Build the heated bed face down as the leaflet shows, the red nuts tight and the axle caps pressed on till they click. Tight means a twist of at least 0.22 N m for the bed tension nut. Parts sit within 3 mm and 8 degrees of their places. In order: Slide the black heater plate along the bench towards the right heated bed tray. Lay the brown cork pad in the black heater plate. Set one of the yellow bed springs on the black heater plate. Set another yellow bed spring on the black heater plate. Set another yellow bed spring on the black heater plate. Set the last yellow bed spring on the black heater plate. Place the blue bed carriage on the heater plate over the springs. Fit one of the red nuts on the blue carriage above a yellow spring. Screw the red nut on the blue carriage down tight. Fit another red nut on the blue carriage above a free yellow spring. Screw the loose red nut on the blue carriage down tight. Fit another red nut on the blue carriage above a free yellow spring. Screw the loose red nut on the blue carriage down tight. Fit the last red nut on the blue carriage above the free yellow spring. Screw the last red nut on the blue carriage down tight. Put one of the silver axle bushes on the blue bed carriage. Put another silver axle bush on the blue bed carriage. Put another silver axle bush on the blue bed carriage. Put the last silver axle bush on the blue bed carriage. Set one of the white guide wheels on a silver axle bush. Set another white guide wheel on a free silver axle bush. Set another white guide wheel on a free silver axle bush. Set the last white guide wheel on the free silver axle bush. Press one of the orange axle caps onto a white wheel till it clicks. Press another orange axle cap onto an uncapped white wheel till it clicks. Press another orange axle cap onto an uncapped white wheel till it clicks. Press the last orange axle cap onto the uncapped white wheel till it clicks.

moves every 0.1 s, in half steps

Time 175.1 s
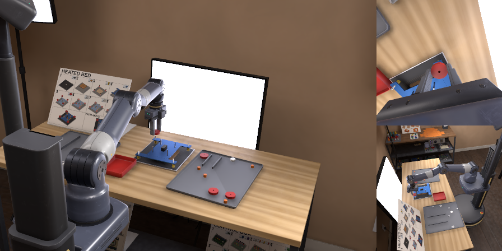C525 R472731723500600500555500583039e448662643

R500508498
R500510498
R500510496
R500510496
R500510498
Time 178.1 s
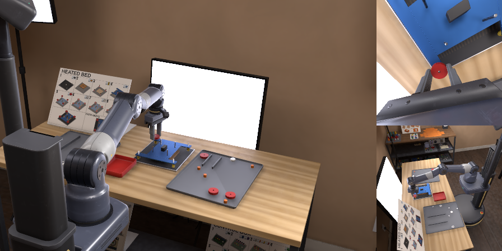C525 R472737723500600500434500425039e448664643

R500500500500600500500
R500500500500602500500
R500500500500600500500
R500500500500594500500
R500500500500558500500
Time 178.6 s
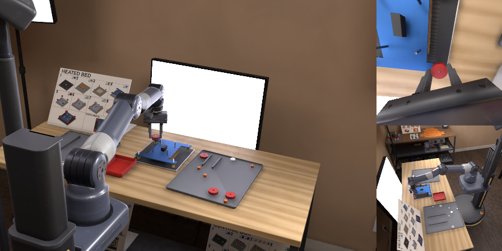C525 R472737723500600500400500504039e448665643

R500500500500520500500
hold
hold
R500498500500490500514
R500498500500476500509
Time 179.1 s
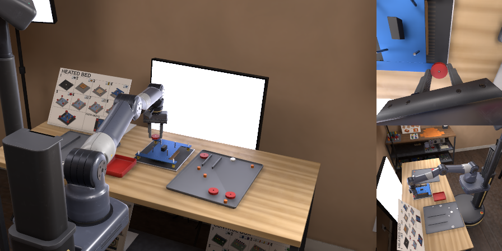C525 R472737723500600499400500503046e448665643

R500498498502442500500
R500496496502408500500
R500496496500392500500
R500498498500390500500
R500498498500392500500
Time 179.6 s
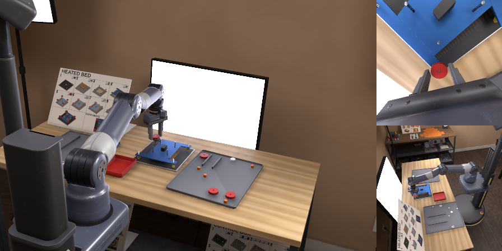C525 R472737723500600500427500432048e448664643

R500496498500392500500
R500498498500390502500
R500498498500392502500
R502498498500390500500
R500498498500390500500
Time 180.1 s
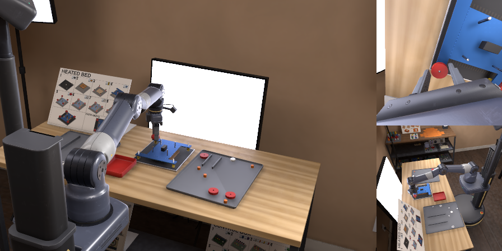C525 R472737723500600500531500405048e448664643

R500500498500392500500
R500500496500392500500
R500498496500390500500
R500496498500390500500
R500498498500392500500
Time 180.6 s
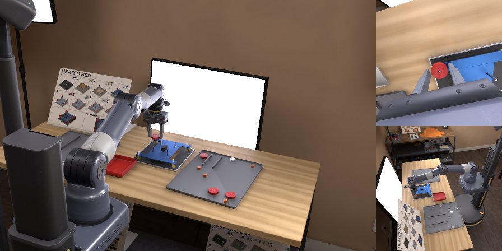C525 R472737723500600500594500467048e448664643

R500498498500390500500
R500498498500392502500
R500498498500392502500
R500500496500390500500
R500498498502392500500
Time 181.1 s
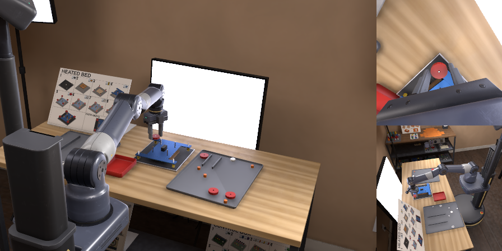C525 R472737723500600500570500572048e448665643

R500498498500392500500
R500498498500392500500
R500498498500390500500
R500498498502392500500
R500500498502392500500
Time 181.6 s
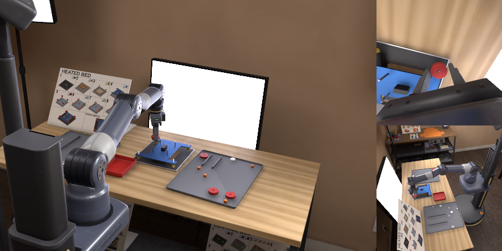C525 R472737723500600500485500599048e448665643

R500498496500390500500
R500498496500390500500
R500498498500398500460
R500498498500432500460
R500498498500468500460
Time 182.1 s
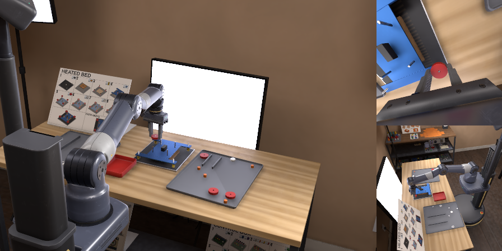C525 R472737723500600500412500548039e448665643

R500498498500490500490
R500498498500498500490
R500498498500500500490
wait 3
R500498498500544500500
R500498498500588500500
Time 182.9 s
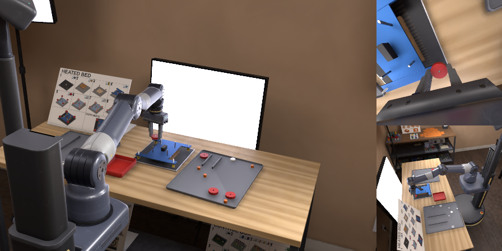C525 R472737723500600499417500556039e448665643

R500498498500604500500
R500498498500602500500
R500498498500602500500
R500498498500606500500
R500498498500604500500
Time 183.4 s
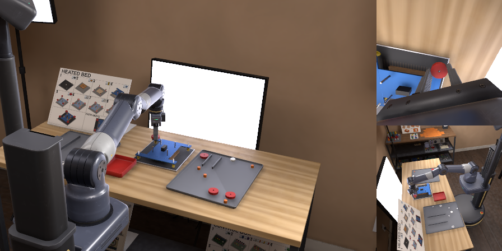C525 R472737723500600500501500600039e448665643

R500498498500604500500
R500498498500602500500
R500498498500604500500
R500498498500604500500
R500498498500604500500
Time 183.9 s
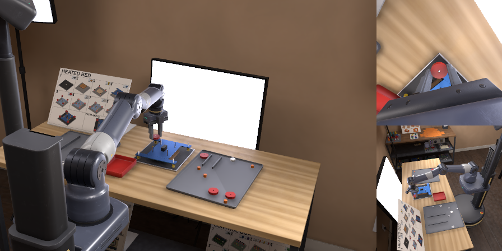C525 R472737723500600500583500555039e448664643

R500498498500604500500
R500498500500604500500
R500498500498604500500
R500498500500604500500
R500498500500604500500
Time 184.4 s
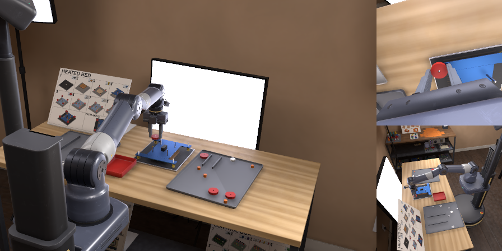C525 R472737723500600500592500462039e448665643

R500498498500604500500
R500496498500604498500
R500496498500604498500
R500496498500604498500
R502496498500604498500
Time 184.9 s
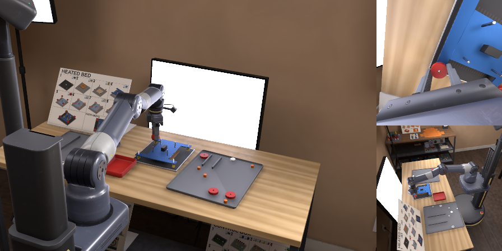C525 R472737723500600500529500404039e448664643

R502496498500604498500
R500496498500606498500
R500496498500604500500
R500496498500604500500
R500496498500604500500
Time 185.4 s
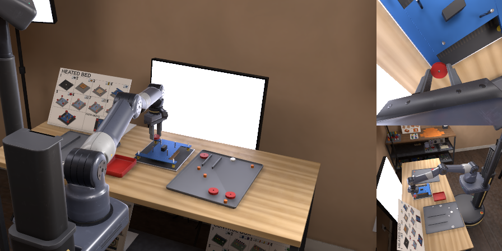C525 R472737723500600500436500423039e448664643

R500496498500604500500
R500496498500604500500
R500496498500596500500
R500496498500560500500
R500496498500522500500
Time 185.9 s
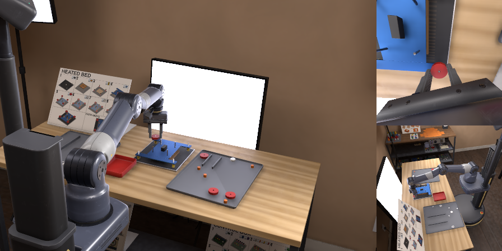C525 R472737723500600500400500506039e448664643

hold
hold
R500496498500490500514
R500498498500476500509
R500498496500442500500
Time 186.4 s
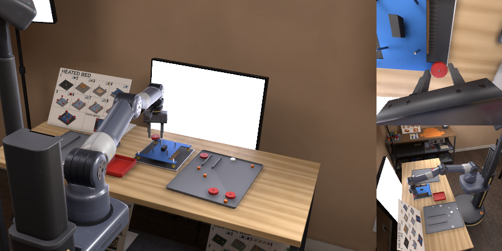C525 R472737724500600500400500500048e448664643

R500500496498408500500
R500498498500394500500
R500500498500392502500
R500498496500390502500
R500500496500392500500
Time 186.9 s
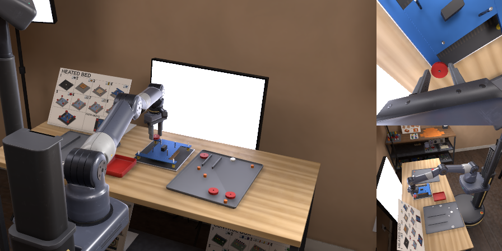C525 R472737723500600500443500418048e448665643

R500498498500392500500
R500498498500390500500
R500500498500392500500
R500498496500392500500
R500498496500392500500
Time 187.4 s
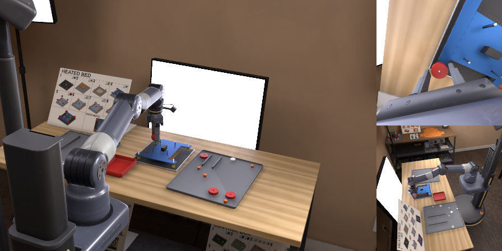C525 R472737723500600500541500409048e448664643

R500498498500392500500
R500498498500390500500
R500498498500390502500
R500496498500390502500
R500498498500392500500
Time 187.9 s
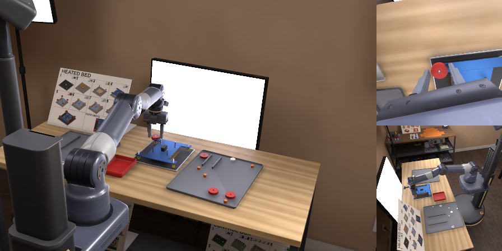C525 R472737723500600500599500487048e448665643

R500498498500390500500
R500498498500390500500
R500500496500392500500
R500498496502392500500
R500498498502392500500
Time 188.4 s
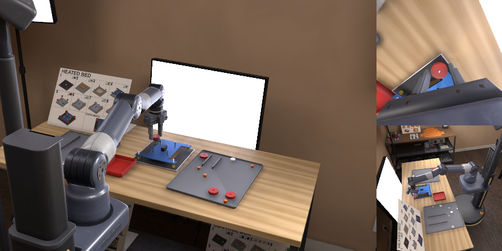C525 R472737723500600500562500579048e448664643

R500498498500392500500
R500498498500392500500
R500498498500390500500
R500498498500390500500
R500498498500392500500
